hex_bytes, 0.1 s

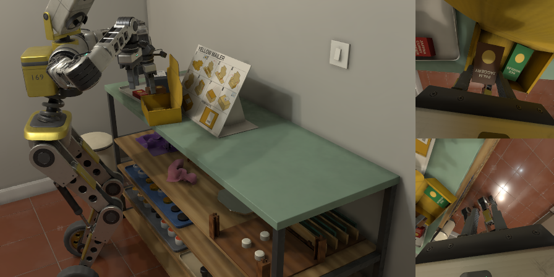R -279 517 1635, 3 100 0, -20 1 -98, 30. L -262 642 1956, 9 100 4, 37 0 -93, 50. Base. Camera 751, -1 41 91, 100 3 0

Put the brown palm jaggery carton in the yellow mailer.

800800800800800800BA38008128127F8804834927800800800
